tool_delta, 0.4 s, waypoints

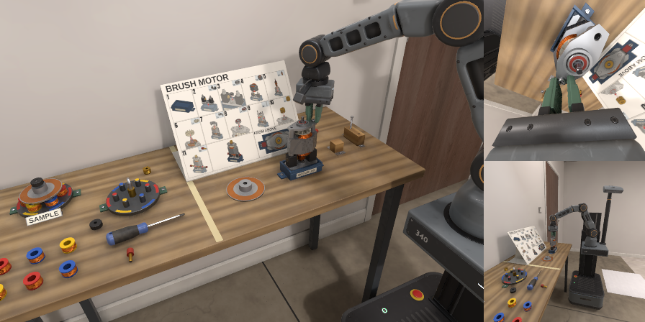R 182 461 907, 1 100 -1, -92 2 39, 13. Base. Camera 634, -3 56 83, 100 6 0

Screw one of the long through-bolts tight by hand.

R500501500499500486487 B500500500
